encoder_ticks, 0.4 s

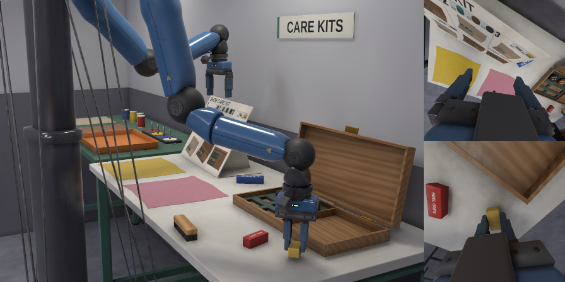R joints 71 8 72 0 -80 -101, 207 -583 36, 0 1 -100, 50 -87 -1, 27. L joints -8 36 78 0 -114 8, 623 137 312, 0 0 -100, 0 -100 0, 94. Torso joints 845. Base. Camera -696 -1292 525, 65 73 -20, 74 -67 0
2856,2135,2865,2051,1140,898,27,1955,2460,2937,2048,747,2141,94,845,0,0,2048

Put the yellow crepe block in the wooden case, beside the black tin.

2749,2046,3051,2054,1047,884,24,1955,2460,2937,2048,747,2141,94,845,0,0,2048
